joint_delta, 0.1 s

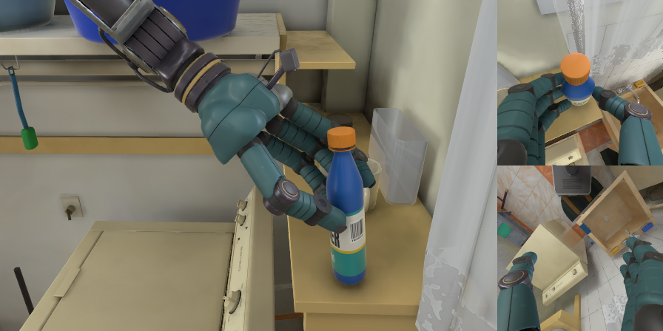R joints -36 36 -5 80 -14 76 -53, 640 106 233, 0 0 -100, 0 100 0, 202, tips 0 -119 232, 37 116 235, 0 116 235, -37 116 235. L joints 57 14 -27 104 85 45 -34, 384 929 132, 74 33 -59, 40 -92 -1, 60, tips 0 41 231, 37 -35 234, 0 -47 235, -37 -35 233. Torso joints 432. Camera 659 515 425, -67 60 -44, 67 74 -1

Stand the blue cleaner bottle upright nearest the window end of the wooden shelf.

R500499500501500500500500 L507511500499503518488485t500476493i500508498m500524495r500508498
